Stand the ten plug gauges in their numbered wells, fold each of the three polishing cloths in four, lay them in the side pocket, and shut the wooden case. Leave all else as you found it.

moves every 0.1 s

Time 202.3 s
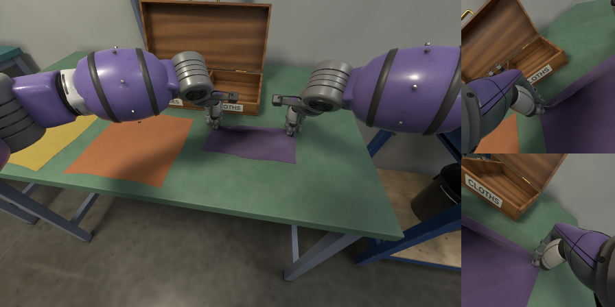C550 R539591351500600501514499599000t516539625i522550626m504548624r488547622e591525277 L485591358500600501486501401000t514465626i522452625m504451626r487453622e415538296 E509549

hold
hold
R500500500t503528487i498484492m500496497r500503500 L500500501t505467486i497515493m500507496r500498500
R500499501t501508496i499501499m499509501r499514502 Lt503487494i499498499m500493499r500489501
R501499503t500485500i500518500m500523501r499524502e500504500 L500499502t501510499i500477502m500480500r499477502
R501499503t500475501i501525500m500526501r499529501e501507500 L500499503t501521499i500474500m501478500r500478500
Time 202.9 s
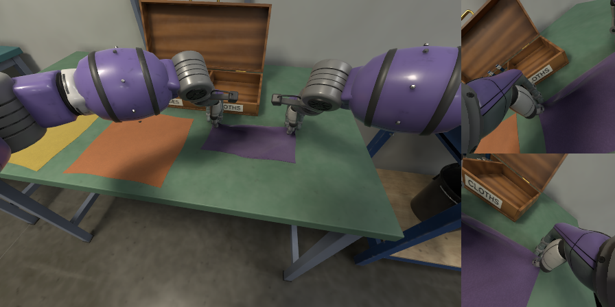C550 R539591352501600501513499599012t515534624i521560626m504563625r487565624e591525277 L485591359500600501486501401012t515466624i522439626m504438625r487436623e415538296 E509549

R501499503t500475501i500524500m500520500r501518498e499507501 L500499503t501524501i499477500m500484500r501486499
R500499503t500487500i500512500r501507498e500505500 L500499502t500513500i499489499m500489500r501492498
R500499502t500497500m500503500r501502498e500504500 L501498503r500493499
R500501501e500505500
Rr500501500 Lr500497500
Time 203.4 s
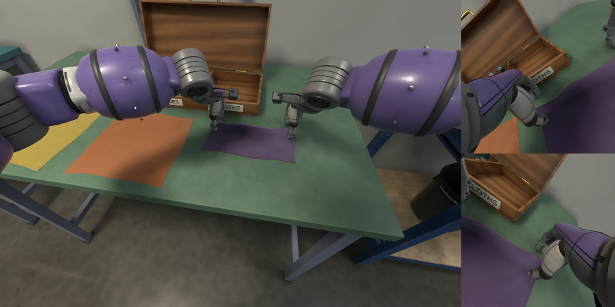C550 R539591353500600501514499599046t515516625i521578626m504577625r488578621e591528277 L485591360500600501486501401047t515484624i521423626m504423626r487422621e416538296 E509549

hold
R500500500
hold
hold
R500496500 L500496500
R500491500 L500491501
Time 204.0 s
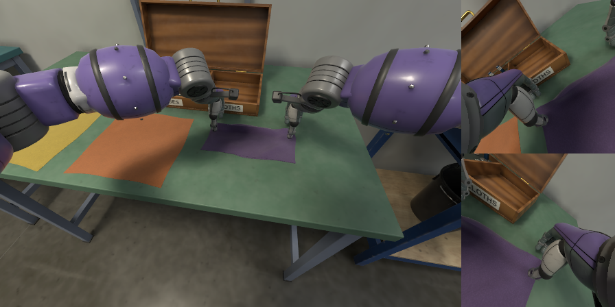C550 R539591353500600501514499599046t515516625i521578626m504577625r488578622e591528277 L485591360500600501486501401047t515484624i521423626m504423626r487422621e416538296 E509549

R500485500 L500485501
R500480500 L500480500
R499475498e501490499 L499475497
R499471494e503489497 L499471494
R498472486 L498471487
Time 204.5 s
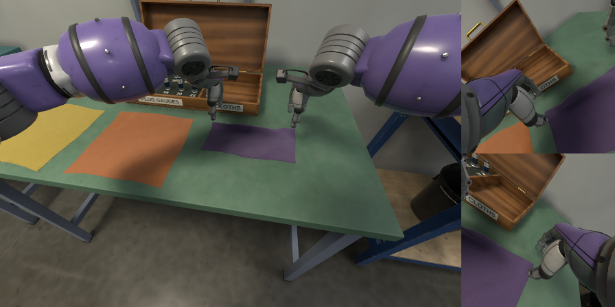C550 R539577351500600501514498599046t515516625i521578626m504577625r488578622e592523276 L485578358501600502486502401047t515484624i521422626m504422626r487422621e415533296 E509549

R498474479 L497473480
R497479473 L495479473
R496481471e509491490 L495482471
R495484470e510493490 L495484471e487490493
R496485471e509492490 L495484471e488489493
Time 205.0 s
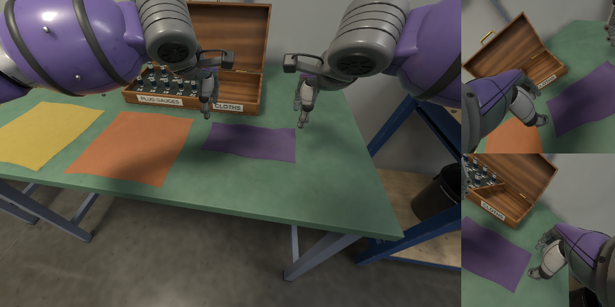C550 R537567336500600502514498599046t515516625i521578626m504577625r488578622e597516270 L483567344501600502486502401047t515484624i521422626m504422626r487422621e408528293 E509549

R497485473e507491490 L496485473e489490493
R497488477e505494493 L497488477
R498491483e503495495 L497491483
R498493488 L498493488
R499496493 L499496493
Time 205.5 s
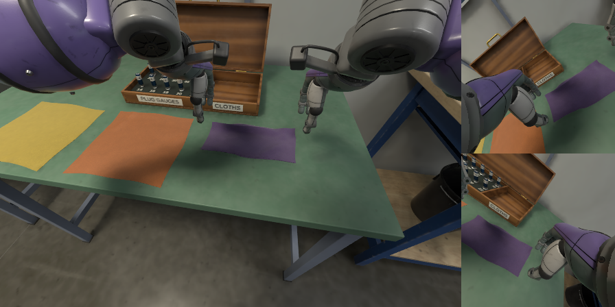C550 R536561326500600502513498599046t515516625i521578626m504577625r488578622e600513266 L481561334500600502486502401047t515484624i521422626m504422626r487422621e404524290 E509549

R499498497
hold
hold
L500500500
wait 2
B500502500
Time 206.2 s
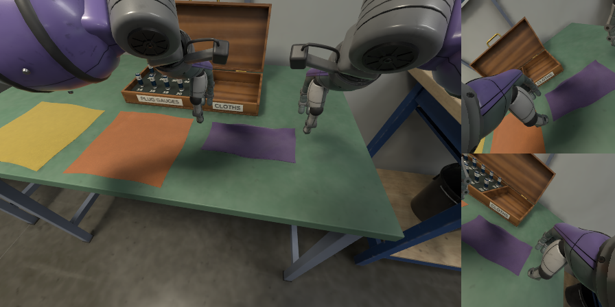C550 R536561326500600501514499599046t515516625i521578626m504577625r488578622e600512266 L481561333500600501486501401047t515484624i521422626m504422626r487422621e404524290 E509549

B500505500
B500509500
B501513500
B501517500
B501520499
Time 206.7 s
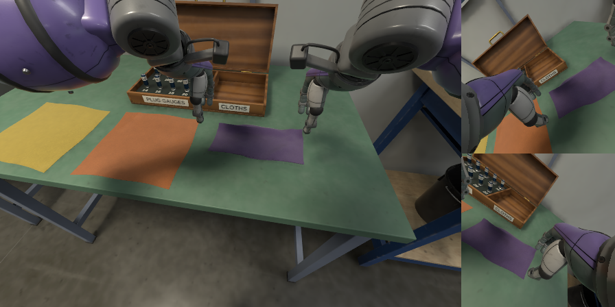C550 R536561326500600501514499599046t515516625i521578626m504577625r488578622e601512266 L481561333500600501486501401047t515484624i521422626m504422626r487422621e405524290 E509549

B500523499
B500526500
B501529500
B501532499
B501534499
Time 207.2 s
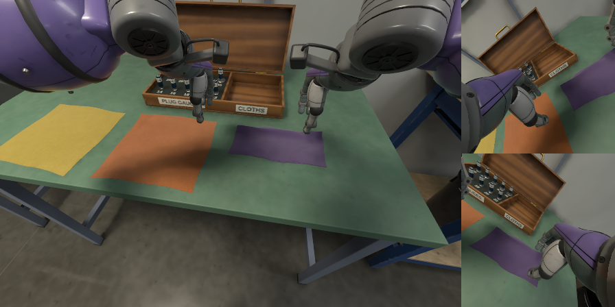C550 R536561326500600501514499599046t515516625i521578626m504577625r488578622e602512266 L481561333500600501486501401047t515484624i521422626m504422626r487422621e406524290 E509549

B501536500
B502537500
B502538499
B501539499
B501539500
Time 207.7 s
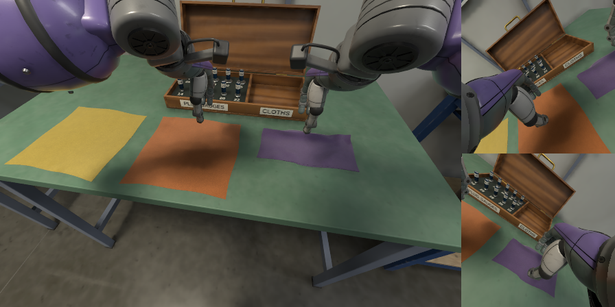C550 R536561326500600501514499599046t515516625i521578626m504577625r488578622e600512266 L481561333500600501486501401047t515484624i521422626m504422626r487422621e404524290 E509549

B501540500
B501539499
B501539499
R500500500 B502537499
B502535500
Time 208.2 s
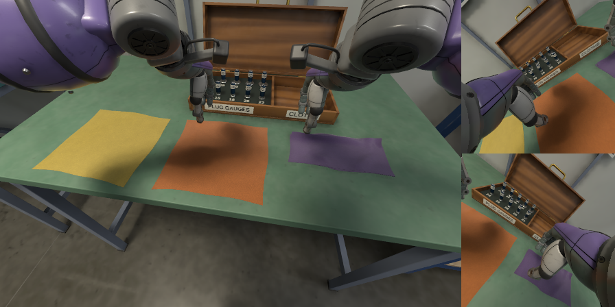C550 R536561326501600501514499599046t515516625i521578626m504577625r488578622e600512266 L481561333500600501486501401047t515484624i521422626m504422626r487422621e404524290 E509549

B501533500
B501532499
B501530499
B501527500
B500524500
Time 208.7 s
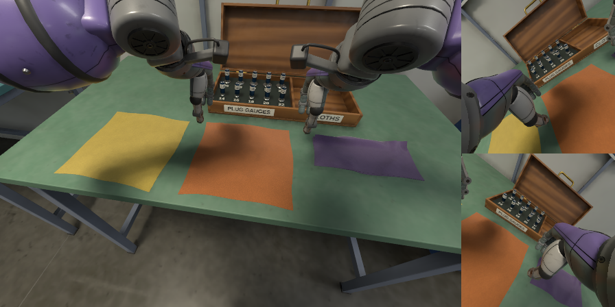C550 R536561326501600501514499599046t515516625i521578626m504577625r488578622e602512266 L481561333500600501486501401047t515484624i521422626m504422626r487422621e406524290 E509549

B500520499
B501516499
B501513500
B500510500
B500506500
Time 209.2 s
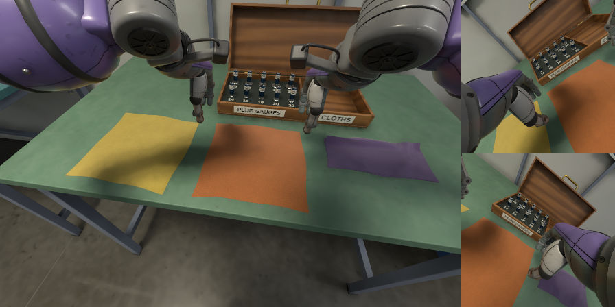C550 R536561326501600501514499599046t515516625i521578626m504577625r488578622e600512266 L481561333500600501486501401047t515484624i521422626m504422626r487422621e404524290 E509549

hold
hold
hold
hold
hold
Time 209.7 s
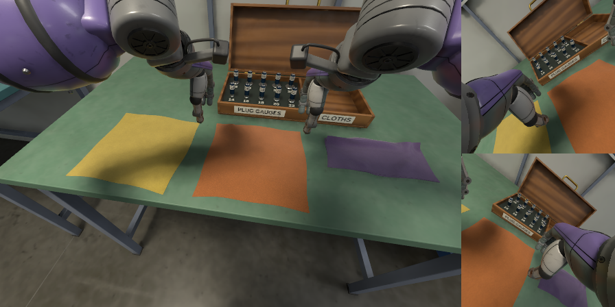C550 R536561326500600501514499599046t515516625i521578626m504577625r488578622e600512266 L481561333500600501486501401047t515484624i521422626m504422626r487422621e404524290 E509549

hold
hold
R501503500t500498500i500502500m500502500r500502500 L501503500t500502500i500498500m500498500r500498500
R501507499 L501507499
R502512498 L502512498
R503516498 L503516498
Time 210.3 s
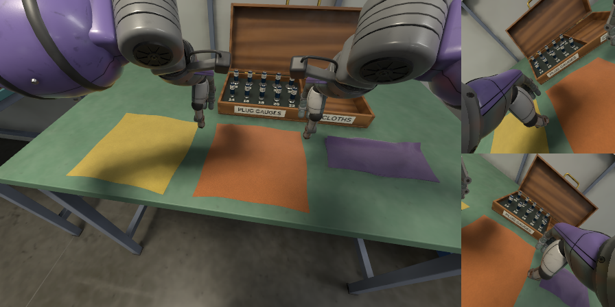C550 R537565325501600501514499599050t515515625i521579626m504579625r487580622e601514266 L482565333500600501486501401050t515486624i521421626m504421626r487420621e404525290 E509549

R504521497 L504521498
R505526497e505514498 L505526497
R506528497e506517498 L505528497
R506529497 L506529497
R505529497e502507499 L505530497e503513501
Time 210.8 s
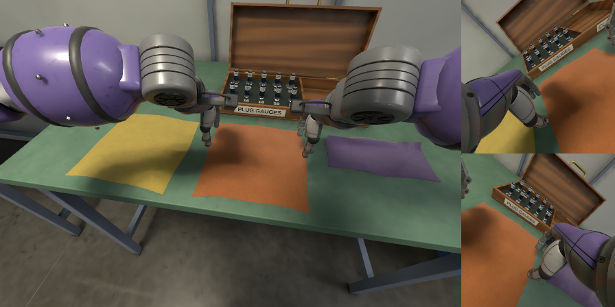C550 R539578324501600501514499599050t515514625i521579626m504579625r487580622e603520265 L485578331500600501486501401050t515486624i521421626m504421626r487420621e406532291 E509549

R503529497e500504500 L503529498e502511500
R502526498e500506501 L501526499
R501523499e499505502 L501523499
R500518500e498501503 L501517499
R500512500e497498503 L500512500
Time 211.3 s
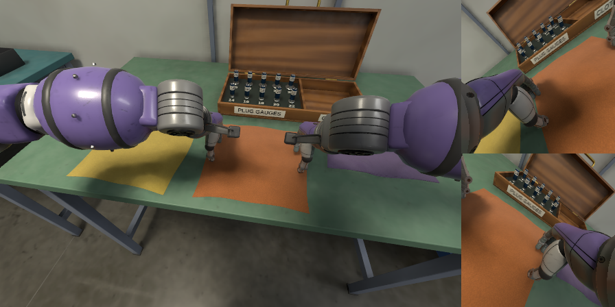C550 R540591323500600501513499599050t515514625i521579626m504579625r487580622e603522266 L485591331500600501486501401050t515486624i521421626m504421626r487420621e407538291 E509549

R500507500500501500500 L499508500
R500502501 L500502501
hold
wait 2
R500500500 L500500500
R500502500 L500502500
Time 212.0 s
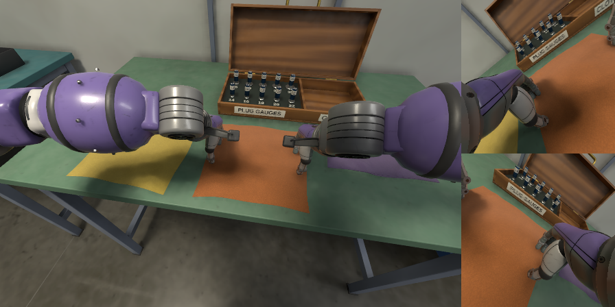C550 R540593323500600501514499599050t515514625i521579626m504579625r487580622e602523266 L485593331500600501486501401050t515486624i521421626m504421626r487420621e407539291 E509549

R500503500 L500503500
R500503500 L500503500
R500503500 L500503500
R500504499 L500504500
Rt500506500i500495500m500495500r500495500 Lt500494500i500505500m500506500r500505500
